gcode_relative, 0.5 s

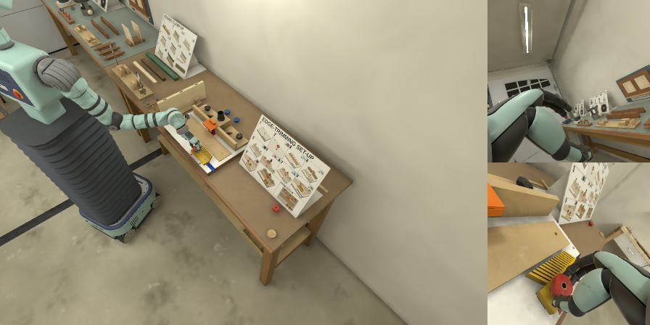R 242 -630 65, 0 0 -100, -20 -98 0, 27, tips 13 21 104, 20 61 105, 5 59 105. L 253 619 252, 78 14 -61, -46 -54 -71, 60, tips 12 -3 104, 18 -76 105, 4 -76 105. Base. Camera -479 -1295 1182, 54 28 -80, 46 -89 0

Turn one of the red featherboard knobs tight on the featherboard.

T1 G91 G1 X0.3 Y0.7 Z0.0 A-0.5 B-0.1 C-17.3 S11.3
T1 M100 (index) -0.1 1.6 1.0
T1 M100 (middle) -0.3 1.3 1.7
T2 G91 G1 X0.1 Y-0.1 Z0.0 A0.0 B0.0 C0.0 S60.6
